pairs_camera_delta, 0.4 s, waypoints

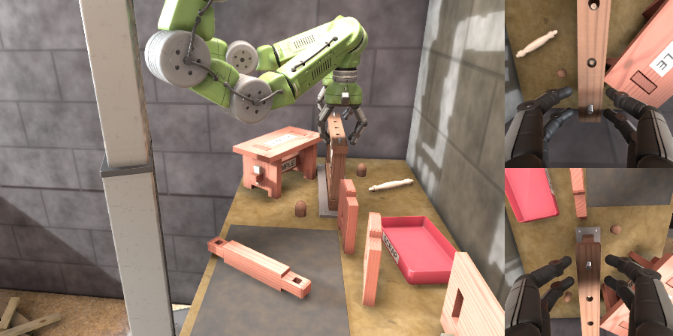R 232 -81 1013, 1 92 39, -99 -4 14, 49, tips 18 -33 146, 18 32 146, -18 32 147, -18 -32 147. L 269 -176 1241, 2 92 39, -99 -3 13, 49, tips 18 32 147, 18 -33 147, -18 -32 147, -18 31 147. Base. Camera 534, -2 -92 -39

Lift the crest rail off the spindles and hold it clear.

R: position x=+0 y=+13 z=+5 rotation rx=+0.1 ry=+0.0 rz=-0.6 grip=-1 thumb thumb_x=+0 thumb_y=-1 thumb_z=+0 index index_x=+0 index_y=+0 index_z=+0 middle middle_x=+0 middle_y=+0 middle_z=+0 ring ring_x=+0 ring_y=+0 ring_z=+0 | L: position x=-1 y=+13 z=+5 rotation rx=+0.0 ry=+0.0 rz=+0.3 grip=+1 thumb thumb_x=+0 thumb_y=+1 thumb_z=+0 index index_x=+0 index_y=-1 index_z=+0 middle middle_x=+0 middle_y=+0 middle_z=+0 ring ring_x=+0 ring_y=+0 ring_z=+0 | base forward=+0 left=+0 turn_left=+0.0
